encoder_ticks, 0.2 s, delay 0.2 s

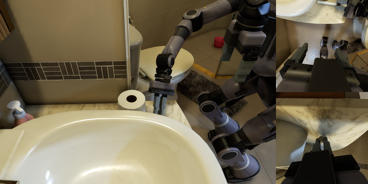R joints 71 -6 -94 52 -85 37 -50, 515 170 32, 15 66 -74, -97 -6 -25, 14. L joints -28 129 52 123 127 -85 57, 325 240 300, 0 0 -100, 0 -100 0, 94. Torso joints 215. Camera 616 700 630, -2 -74 -68, -100 3 0
2855,1978,980,2635,1079,2474,1478,14,1724,3510,2643,3445,3490,1080,2701,94,215

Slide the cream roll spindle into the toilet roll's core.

2924,2021,970,2698,1063,2540,1353,0,1724,3511,2643,3445,3490,1081,2701,94,215
